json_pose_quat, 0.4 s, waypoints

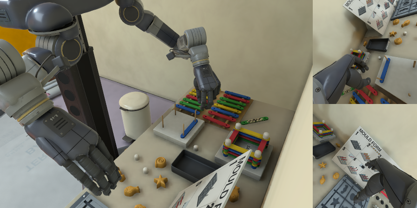R 371 -472 1053, 0 0 -100, 100 0 0, 96, tips 15 -12 123, 21 106 124, 4 106 125, -13 107 122, -28 104 102. L 462 4 906, 0 1 -100, -65 76 0, 23, tips 15 -28 125, 24 -65 126, 6 -66 126, -10 -40 66, -21 -39 59. Base. Camera 629 -660 1397, -38 72 -58, 90 43 -7
{"right": {"position": [0.371, -0.472, 1.053], "rotation": [0.001, -0.707, -0.707, 0.001], "gripper": 0.096, "thumb": [0.015, -0.012, 0.123], "index": [0.021, 0.106, 0.124], "middle": [0.004, 0.106, 0.125], "ring": [-0.013, 0.107, 0.122], "little": [-0.028, 0.104, 0.102]}, "left": {"position": [0.462, 0.004, 0.906], "rotation": [0.002, -0.349, 0.937, 0.002], "gripper": 0.023, "thumb": [0.015, -0.028, 0.125], "index": [0.024, -0.065, 0.126], "middle": [0.006, -0.066, 0.126], "ring": [-0.010, -0.040, 0.066], "little": [-0.021, -0.039, 0.059]}, "base": [0.000, 0.000, 0.000]}

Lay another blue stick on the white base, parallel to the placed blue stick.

{"right": {"position": [0.372, -0.472, 1.053], "rotation": [0.000, -0.707, -0.707, 0.001]}, "left": {"position": [0.495, 0.053, 0.886], "rotation": [0.002, -0.092, 0.996, 0.000], "middle": [0.006, -0.065, 0.126]}}
